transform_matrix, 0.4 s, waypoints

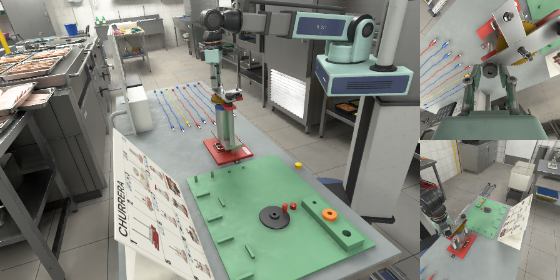R 580 296 266, 0 0 -100, 2 100 0, 39. Base. Camera 372 1265 568, 22 -84 -49, -97 -20 -9
matrix: -1.000 0.022 0.001 0.580 0.022 1.000 0.001 0.296 -0.001 0.001 -1.000 0.266; gripper: 0.039
base: 0.000 0.000 0.000

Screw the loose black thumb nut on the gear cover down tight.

matrix: -1.000 -0.005 0.000 0.580 -0.005 1.000 0.000 0.296 0.000 0.000 -1.000 0.266; gripper: 0.000
